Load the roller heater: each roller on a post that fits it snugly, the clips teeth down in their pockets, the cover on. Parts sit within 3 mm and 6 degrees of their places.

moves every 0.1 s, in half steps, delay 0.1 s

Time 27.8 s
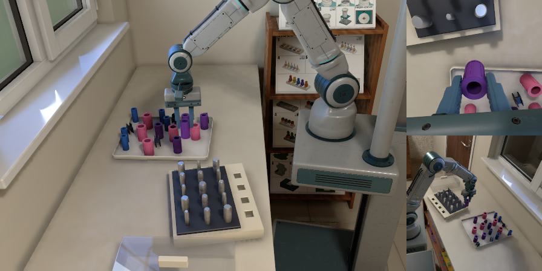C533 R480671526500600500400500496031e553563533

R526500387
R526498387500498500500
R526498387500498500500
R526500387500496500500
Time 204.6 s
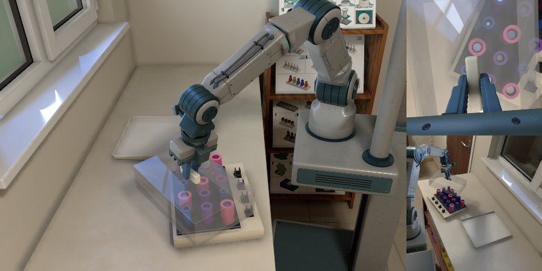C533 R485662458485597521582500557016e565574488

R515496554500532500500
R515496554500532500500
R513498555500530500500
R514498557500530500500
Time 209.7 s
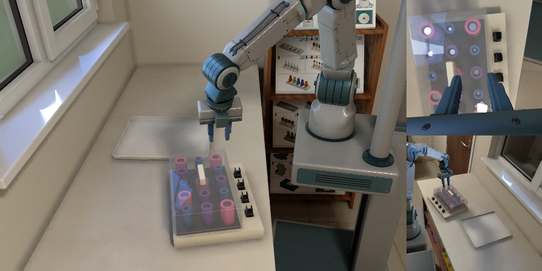C533 R505655487497597526599501512034e579559505

hold
hold
hold
hold
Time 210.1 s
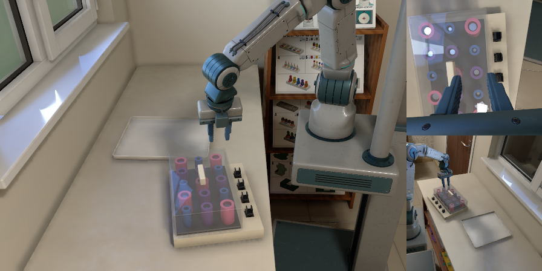C533 R505655487497597526599501512034e579559505

done
